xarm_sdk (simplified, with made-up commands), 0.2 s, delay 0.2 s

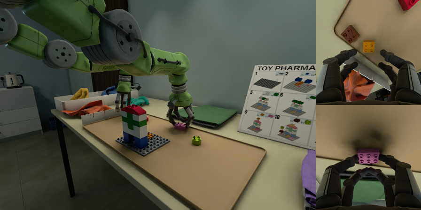R 617 -40 791, 23 7 -97, -28 96 0, 41, tips 18 -27 146, 18 29 146, -18 5 145, -18 -4 145. L 511 293 817, -10 10 -99, -70 -72 0, 54, tips 18 35 147, 18 -35 146, -18 -35 147, -18 34 147. Base. Camera 118 -455 1031, 63 74 -24, 75 -66 -3
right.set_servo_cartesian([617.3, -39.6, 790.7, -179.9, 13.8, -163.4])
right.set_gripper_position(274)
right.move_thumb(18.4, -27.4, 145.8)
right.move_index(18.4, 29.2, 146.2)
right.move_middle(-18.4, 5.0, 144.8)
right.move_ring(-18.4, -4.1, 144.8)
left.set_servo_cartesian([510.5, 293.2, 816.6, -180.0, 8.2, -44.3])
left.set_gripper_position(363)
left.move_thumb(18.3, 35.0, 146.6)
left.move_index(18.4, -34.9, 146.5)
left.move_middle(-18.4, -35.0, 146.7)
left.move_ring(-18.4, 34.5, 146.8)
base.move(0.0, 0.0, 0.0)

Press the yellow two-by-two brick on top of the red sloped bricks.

right.set_servo_cartesian([616.5, -39.3, 800.4, -179.9, 14.2, -162.4])
right.set_gripper_position(172)
right.move_thumb(18.4, 7.2, 129.3)
right.move_index(18.4, -20.9, 119.3)
right.move_middle(-18.4, -35.3, 110.6)
right.move_ring(-18.4, 36.0, 110.8)
left.set_servo_cartesian([510.4, 293.2, 816.7, -180.0, 8.2, -44.3])
left.set_gripper_position(364)
left.move_index(18.4, -34.6, 146.4)
left.move_middle(-18.4, -34.6, 147.0)
left.move_ring(-18.4, 34.8, 146.9)
